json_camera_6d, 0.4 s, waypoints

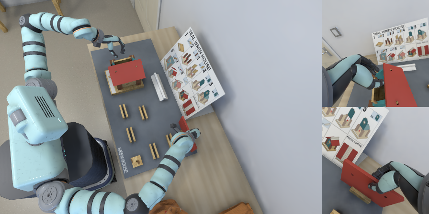R 142 132 971, -17 13 98, 94 -27 20, 4, tips 13 30 104, 21 47 106, 6 47 105. L -200 -258 933, 24 64 73, -71 63 -32, 22, tips 12 -22 105, 17 -57 105, 3 -57 105. Base. Camera 1044, 9 -38 -92
{"right": {"position": [0.142, 0.132, 0.971], "rotation": [-0.293, -0.953, 0.079, 0.941, -0.273, 0.200], "gripper": 0.004, "thumb": [0.013, 0.030, 0.104], "index": [0.021, 0.047, 0.106], "middle": [0.006, 0.047, 0.105]}, "left": {"position": [-0.200, -0.258, 0.933], "rotation": [0.665, 0.437, -0.606, -0.707, 0.629, -0.323], "gripper": 0.022, "thumb": [0.012, -0.022, 0.105], "index": [0.017, -0.057, 0.105], "middle": [0.003, -0.057, 0.105]}, "base": [0.000, 0.000, 0.000]}

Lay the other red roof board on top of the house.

{"right": {"position": [0.137, 0.106, 0.913], "rotation": [-0.032, -0.999, -0.026, 0.951, -0.039, 0.308], "gripper": 0.000, "thumb": [0.015, 0.047, 0.097], "index": [0.018, 0.037, 0.102], "middle": [0.005, 0.039, 0.101]}, "left": {"position": [-0.197, -0.251, 0.933], "rotation": [0.683, 0.408, -0.606, -0.694, 0.621, -0.364], "gripper": 0.022, "thumb": [0.012, -0.022, 0.105], "index": [0.017, -0.057, 0.105], "middle": [0.003, -0.057, 0.105]}, "base": [0.000, 0.000, 0.000]}
